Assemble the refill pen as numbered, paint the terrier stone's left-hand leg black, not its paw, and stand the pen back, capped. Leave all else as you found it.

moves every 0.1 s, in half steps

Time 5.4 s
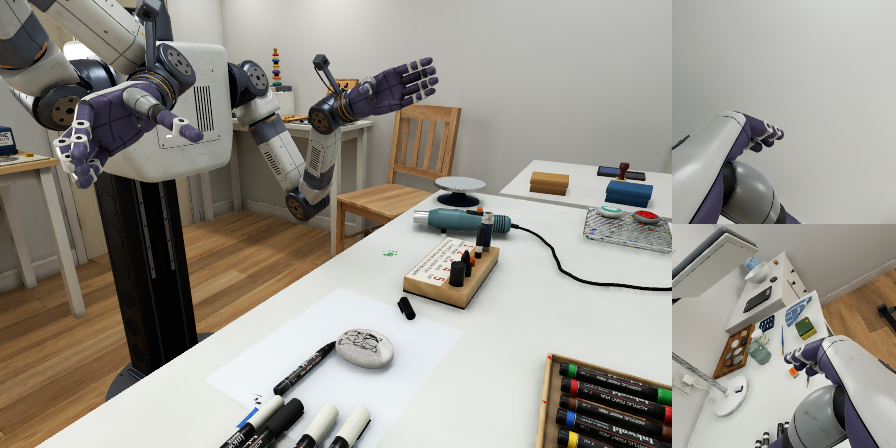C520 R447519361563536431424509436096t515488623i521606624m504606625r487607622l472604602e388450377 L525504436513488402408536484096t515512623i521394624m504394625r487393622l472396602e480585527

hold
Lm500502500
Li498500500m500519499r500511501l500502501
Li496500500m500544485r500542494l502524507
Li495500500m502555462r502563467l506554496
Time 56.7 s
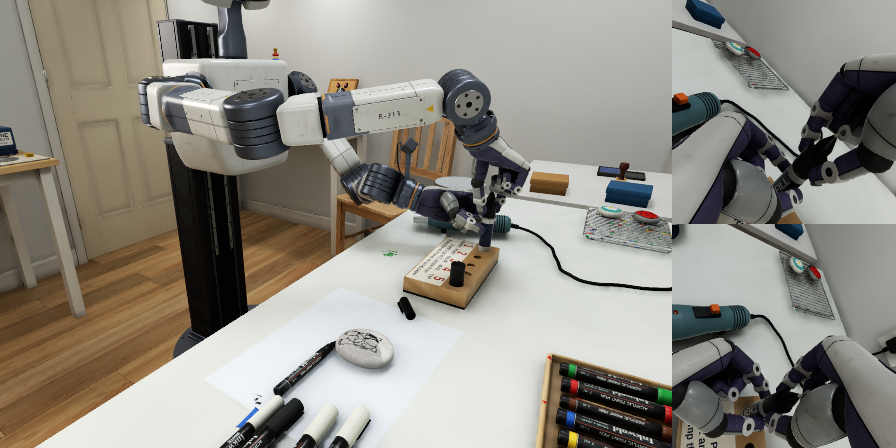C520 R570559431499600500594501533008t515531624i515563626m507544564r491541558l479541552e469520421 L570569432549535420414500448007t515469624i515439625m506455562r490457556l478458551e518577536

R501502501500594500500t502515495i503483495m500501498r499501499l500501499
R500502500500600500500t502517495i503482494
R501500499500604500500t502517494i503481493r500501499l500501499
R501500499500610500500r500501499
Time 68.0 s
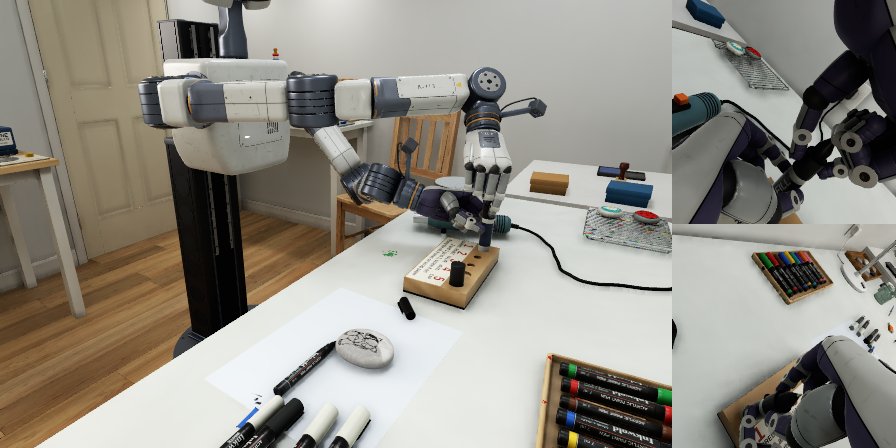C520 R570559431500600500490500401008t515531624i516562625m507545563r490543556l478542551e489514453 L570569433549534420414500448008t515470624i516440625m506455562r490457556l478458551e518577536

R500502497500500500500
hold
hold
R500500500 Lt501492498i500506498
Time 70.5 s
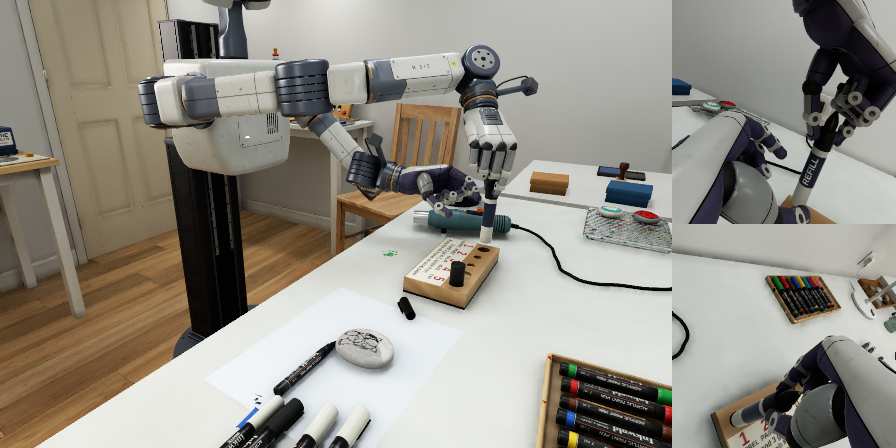C520 R570549431500600500513500401007t516532624i516564625m507545563r490543556l478542551e486508445 L560560442547547425414544474034t515487625i516420625m506457574r490460566l479461559e526576548

R491466503500418500500e441484401 L466466488577542430500e573434534
R494466506500416500500e441488415 L466466488577544427500e572426530
R493466507500414500500e443490425 L468466490578544426500e571416526
R493468507503416500500t501515495 L470472487577540424500e564412519
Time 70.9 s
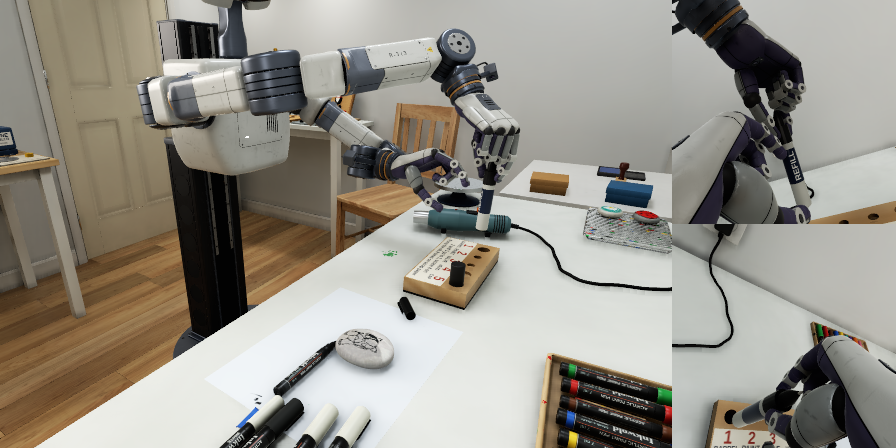C520 R568543432500600499562500422007t516532624i516564625m507545563r490543556l478542551e475506428 L553555440553558438444579526034t515487625i516420625m506457574r490460566l479461559e539563554

R493466504503416500500 L476476487574536421500e556408515
R494466503503416500500 L485486484570532414500e547406507
R494466503500416500500 L492492486567530411500e540410506
R494468506500414500500 L497496486564530409500e534408503
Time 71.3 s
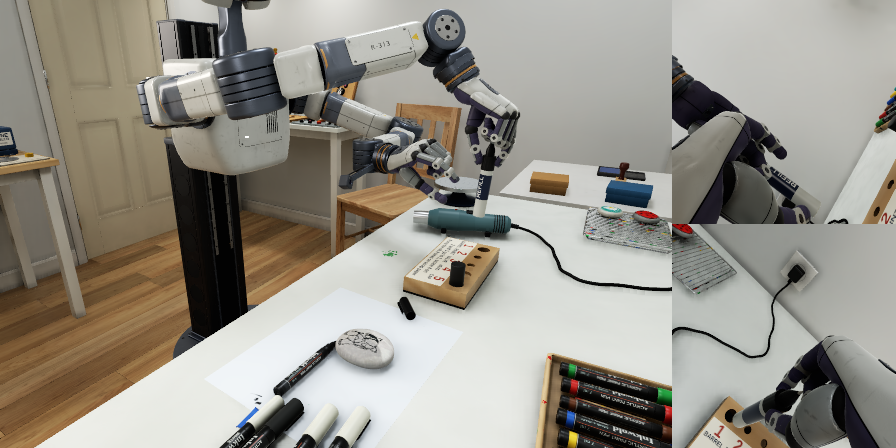C520 R567537433499600500591501459007t516532624i516564625m507545563r490543556l478542551e467506420 L551552438570551450491576565034t515487625i516420625m506457574r490460566l479461559e549546555

R494468506500416500500 L499498487563528410500e528406500
R493468504501414499500 L499498487561530409500e523398497
R493466504501414499500 L497498489564528409500e516394490
R493466504500414500500 L499498490563528410500e509388486
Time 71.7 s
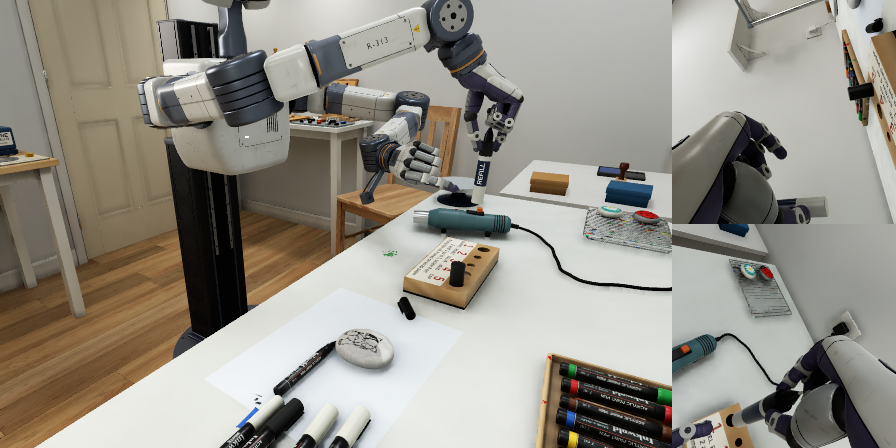C520 R566530434500600500598500519007t516532624i516564625m507545563r490543556l478542551e465507418 L551550435584521451544527586034t515487625i516420625m506457574r490460566l479461559e553528555

R494470506500422500500 L500498492559526417500
R499480504500446500500 L503498494539518445500
L503500497519508476500
R500500500
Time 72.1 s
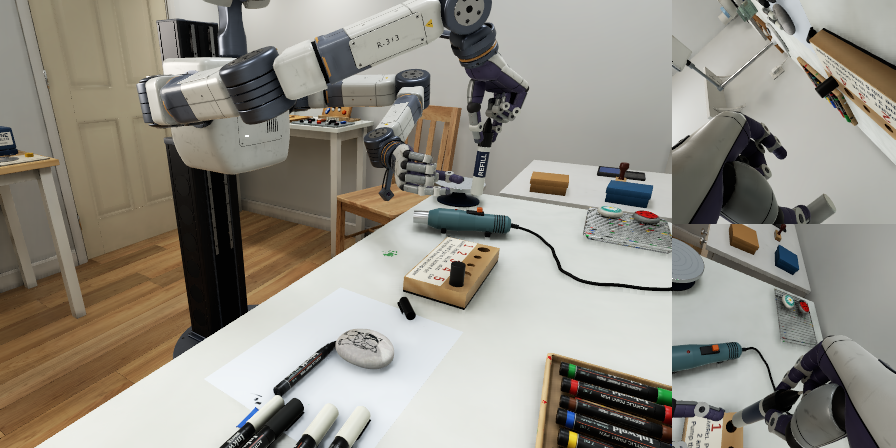C520 R566527435500600500588500547007t516532624i516564625m507545563r490543556l478542551e469506422 L552550434583505445555492583034t515487625i516420625m506457574r490460566l479461559e553514553

hold
hold
hold
Rt500515496i503482494
